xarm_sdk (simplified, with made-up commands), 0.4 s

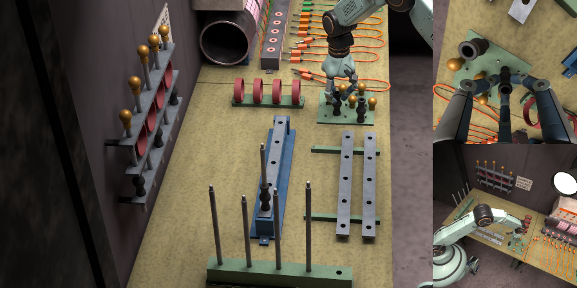R 361 -455 74, 0 0 -100, 100 -1 0, 21, tips 0 -17 147, 17 10 147, -16 10 147. Base. Camera 322 1302 1319, 18 -76 -63, -98 -17 -8
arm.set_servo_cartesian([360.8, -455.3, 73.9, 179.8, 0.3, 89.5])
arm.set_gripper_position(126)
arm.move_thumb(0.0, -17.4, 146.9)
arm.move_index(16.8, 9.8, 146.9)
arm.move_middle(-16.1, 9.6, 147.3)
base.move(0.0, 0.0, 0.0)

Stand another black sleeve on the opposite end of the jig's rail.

arm.set_servo_cartesian([360.6, -455.1, 81.4, 179.8, 0.3, 89.5])
arm.set_gripper_position(27)
arm.move_thumb(0.0, -9.4, 143.9)
arm.move_index(7.8, 3.8, 142.9)
arm.move_middle(-9.1, 5.6, 143.3)
base.move(-0.2, -0.1, 0.0)
